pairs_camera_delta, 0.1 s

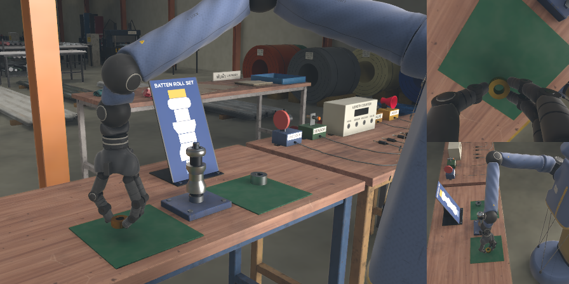R -233 183 1063, -1 97 25, 96 8 -26, 33, tips 0 -28 176, 15 27 178, -15 28 178. Base. Camera 508, 1 -97 -25

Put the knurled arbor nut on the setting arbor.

position x=+9 y=-23 z=+5 rotation rx=+0.3 ry=-8.6 rz=-2.7 grip=-15 thumb thumb_x=+0 thumb_y=+11 thumb_z=-3 index index_x=+0 index_y=-9 index_z=-2 middle middle_x=+0 middle_y=-9 middle_z=-2 | base forward=+0 left=+0 turn_left=+0.0
